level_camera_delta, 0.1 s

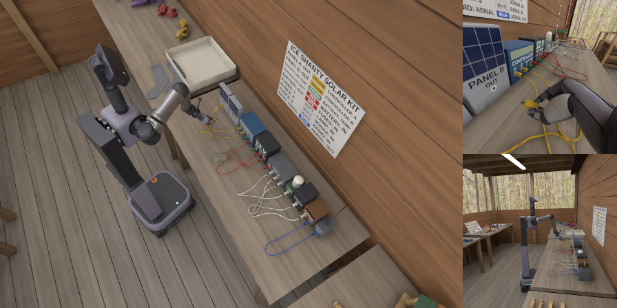R -107 1460 1139, 59 72 35, 53 -1 -85, 3, tips 13 28 104, 13 50 105, 6 38 52, -8 36 46. Base. Camera 2340, 1 86 52, 100 -1 0

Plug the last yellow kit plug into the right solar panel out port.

R505500493501500500497t501511497i502489496r500500500 B499498500
